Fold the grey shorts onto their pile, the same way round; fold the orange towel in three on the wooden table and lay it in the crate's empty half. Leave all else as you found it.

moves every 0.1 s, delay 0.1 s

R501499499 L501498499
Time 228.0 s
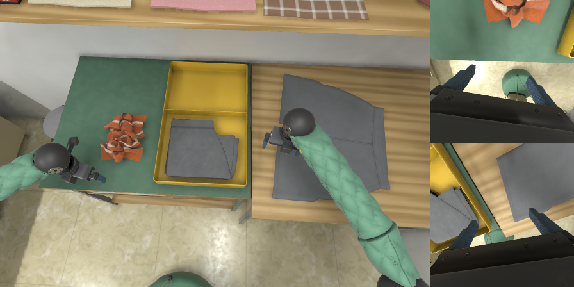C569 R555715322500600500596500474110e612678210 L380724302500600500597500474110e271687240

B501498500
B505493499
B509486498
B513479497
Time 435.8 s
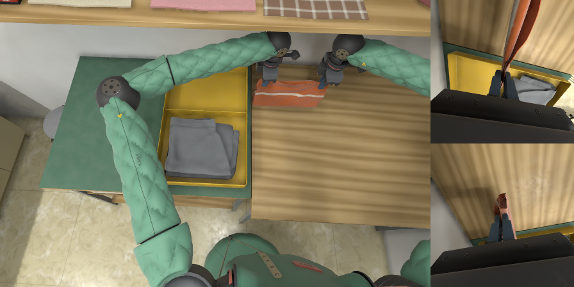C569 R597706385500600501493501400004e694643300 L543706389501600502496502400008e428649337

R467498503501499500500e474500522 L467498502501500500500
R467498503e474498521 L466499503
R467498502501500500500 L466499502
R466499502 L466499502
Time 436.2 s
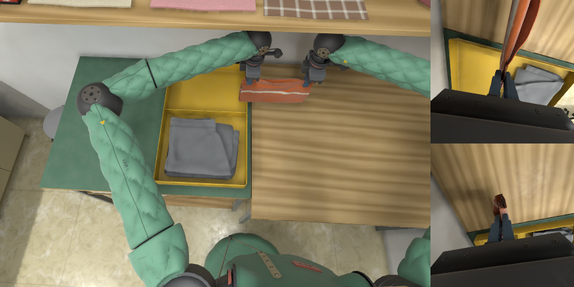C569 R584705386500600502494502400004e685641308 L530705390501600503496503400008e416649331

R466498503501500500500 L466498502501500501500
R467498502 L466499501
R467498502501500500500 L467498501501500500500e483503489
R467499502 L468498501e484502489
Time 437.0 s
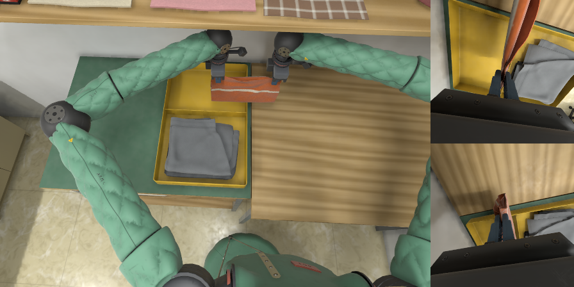C569 R552706390501600504494504400004e662640323 L498706393501600504496504400008e396650318

R468498501501500500500 L468498501
R468500501e466501514 L468499501501500501500
R468500501501500500500 L467499501
R468500501502500500500 L467500501501500500500
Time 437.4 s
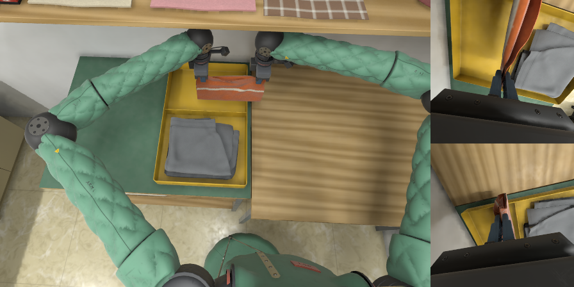C569 R537706391501600504494504400004e650640328 L483706394501600506497506400006e387651310

R468501501 L467501501501500500500e487505487
R468503501 L468503501e489502488
R471505501501500500500 L471504501501500501500
R474512500502500500500 L473511501502500501500
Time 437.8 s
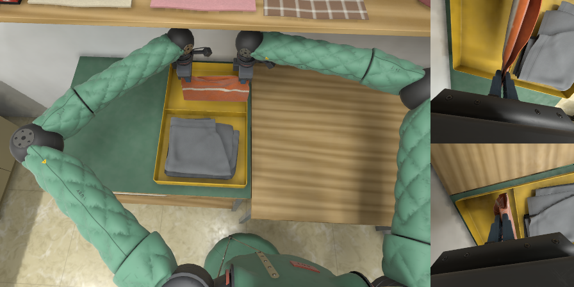C569 R523707392501600506494506400004e637640333 L468707396501600507497507400006e379652303

R476518500 L475518500502500500500
R485522499502500501500 L484522499
R493521499 L493521500
R500517500 L500517499
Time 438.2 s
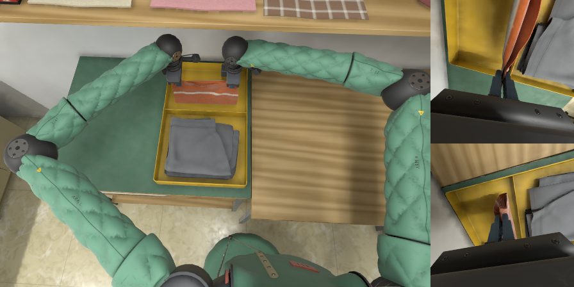C569 R514715393501600508493508401004e629644335 L460715396501600508497508400006e374656297

R502514499 L501513499
R502507499 L500506499
Le504499505
hold
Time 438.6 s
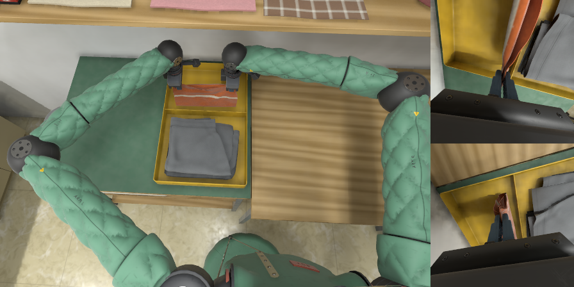C569 R513721393500600508493508401004e628648336 L459721396501600508497508400006e374658297

R501498498
hold
hold
hold
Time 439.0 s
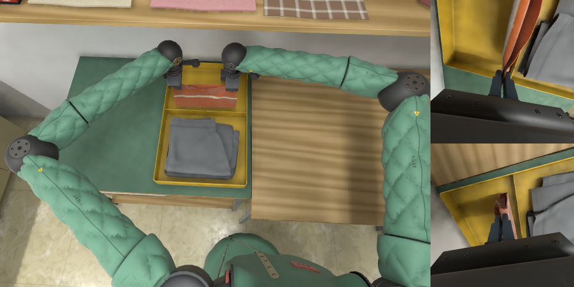C569 R513721393500600508493509401004e628648336 L459721396501600508497508400006e374657297

R501499499 L501499499
R501502499 L501502499501500500500
R501507499 L501506499
R501512499501499499500 L501511499501499501500
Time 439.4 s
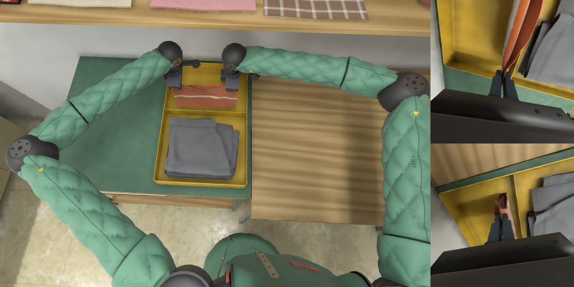C569 R513723393500600509493509401004e628648336 L459722396501600509497509400006e374657297

R501514500502499499500 L501514499502499501500
R501514501502500500500 L501515501
R502514503 L501514503501500500500
R502513506501500500500 L501513507502500500500
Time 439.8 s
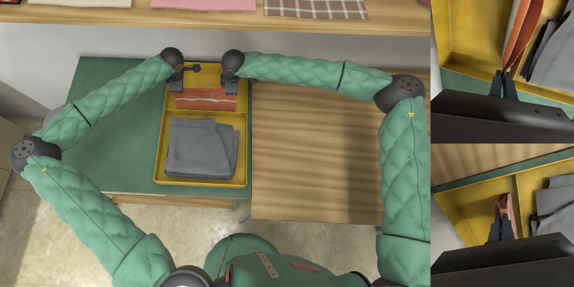C569 R513728393501599510494510401004e627651336 L459728397500599511497511401006e374660297

R502512509502500500500 L501512510
R502511510 L502510511
R502510511 L502509511501500500500
R501509513501500500500 L501509512
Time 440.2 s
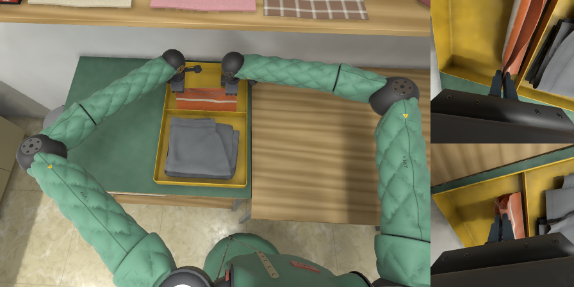C569 R514735398501599512494512401004e626655337 L460735402501599512497512401006e376663300

R501508513 L501508513501500500500
R502508513501500500500 L501508514502500500500
R502508513 L502508513e512504513
R502508513501500500500 L501508512
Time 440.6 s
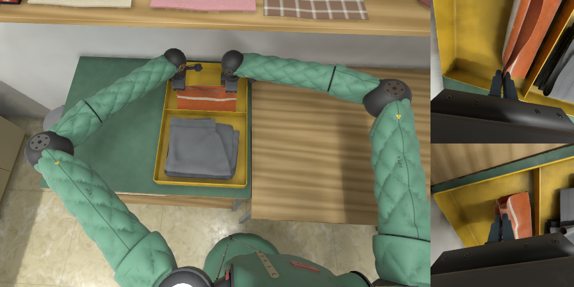C569 R514739404502599513494513401004e623658337 L460739407501599514497514401006e379665303

R502508513502500500500 L502507513
R502509512 L502509513501500500500
R502509512 L501509512
R501509512501500500500 L501509511502500500500
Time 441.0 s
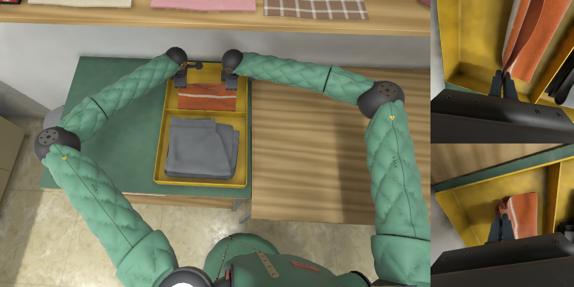C569 R515744410502599514494514401004e620661338 L461744414501599514497514401006e383666307

R502510512 L501508512
R502510512502500500500 L502509512
R502509512 L502509512501500501500
R502509512 L501510512502500501500
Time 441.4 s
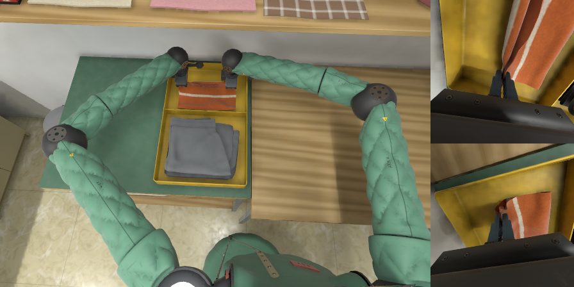C569 R515750417502599516494516401004e617664338 L461750420501599516497516401006e386669310

R501510511501500500500 L501509512
R501509510 L501508510
R502506509 L501506509501500500500
R502504506501500501500 L501504507
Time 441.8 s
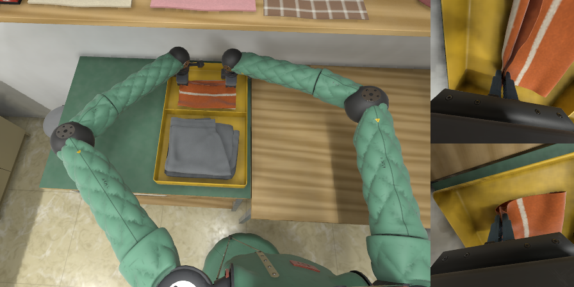C569 R515754421502599516494516402004e614668339 L461754425501599517497517401006e390671313

R501502504 L501502505
R501500502501500500500 Le509503507
L500499499
L500498499
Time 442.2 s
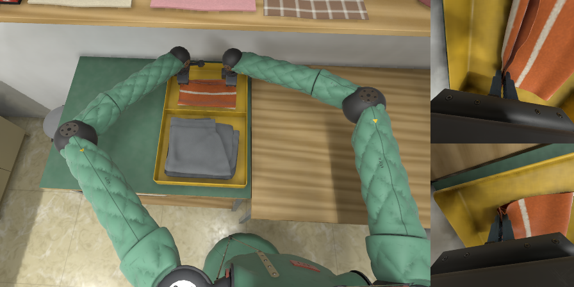C569 R515756424501598517494517402004e613669339 L461756427501598517497517402006e392672314

hold
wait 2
R502498498 L501498499
R503498498 L502498499
hold
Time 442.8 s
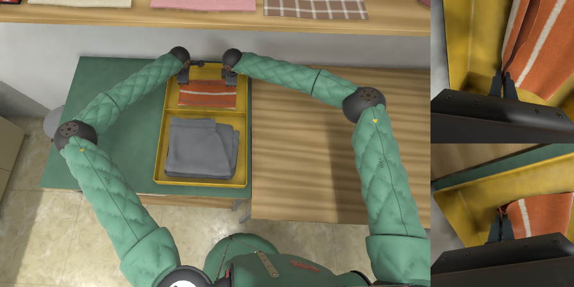C569 R516756424501598517494517402004e613669339 L461756428501598517497517402006e392672315

hold
hold
R501500499499500500500 L500500499
R501502499 L500501498499499500500
R501502498499500500500 L500502498498499500500
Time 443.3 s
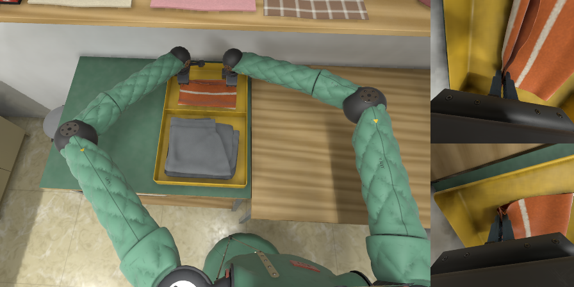C569 R516756424501599517494517402004e613669338 L462756428501598517497517402006e392672315

R501502498499500500500 L500502499
R501502498498500500500 L501502499499500500500
R502502499498500500519 L501501499498500500516
R502500503 L501499502
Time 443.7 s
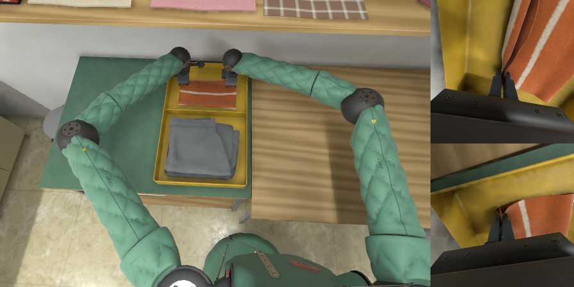C569 R516758424501599514494514401004e612671338 L461758427501599515498515401006e393673315

R502499506499500500536 L501498506499500500533
R501498508498500501500 L501498508499500500500
R501497509499501501520 L502497509499500500528
R502497509499500500500 L502497508499500500500
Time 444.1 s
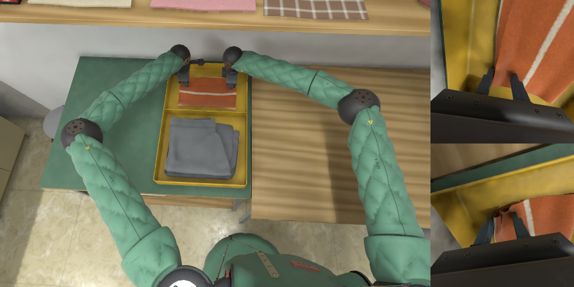C569 R516759426501599512494512401040e610672339 L462758430501599513498513401039e395674317

R501497507 L502497507499500500500
R501497504 L501497504499500501500
hold
R501498499
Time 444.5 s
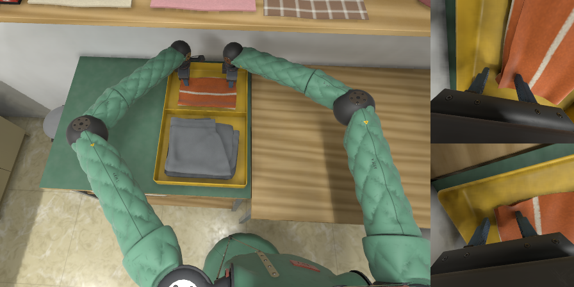C569 R516758430501599511494511401056e607673339 L462758433501599510498510401056e399674320

hold
hold
L500496499
L500493499500500500495
L500491499
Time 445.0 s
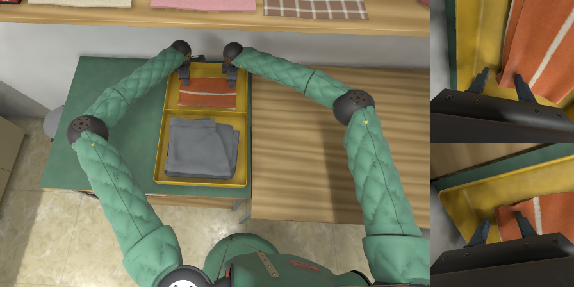C569 R516758430501599511494511401056e607673339 L462758433501599511498511401056e399674320

L500491499500501500491
L499493501
L499494503500500500495e511501508
L499495504
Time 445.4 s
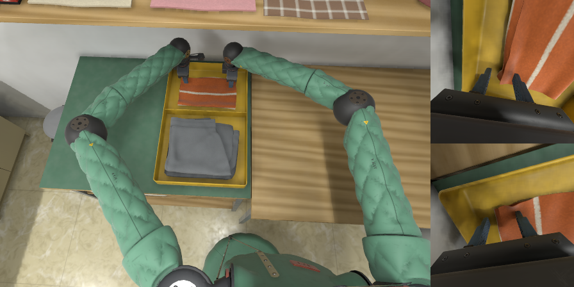C569 R516758430501599511494511401056e607673339 L461755434501599511497511401047e398673320

L499496506
L499500505
L499503502500500500496
L499505501
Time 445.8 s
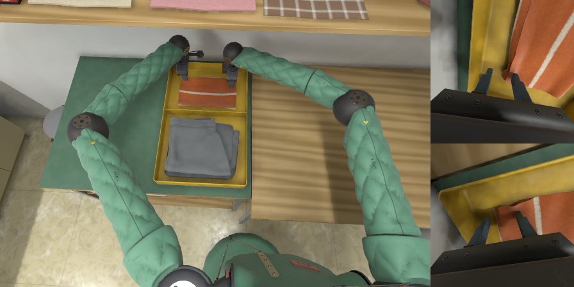C569 R516758430501599511494511401056e607673339 L460755436501599510497510401042e400672321

L501505500
L501505499
L501504499
L501504499
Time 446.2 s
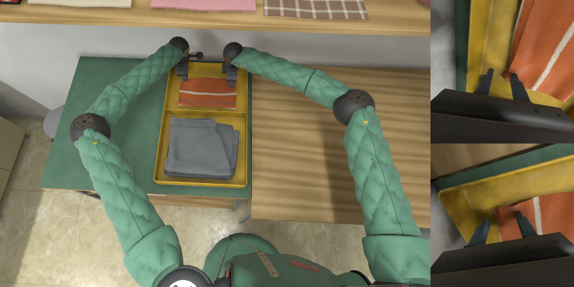C569 R516758430501599511494511401056e607673339 L460757437501599510497510401037e401674321

L501504499
hold
L501498499
hold
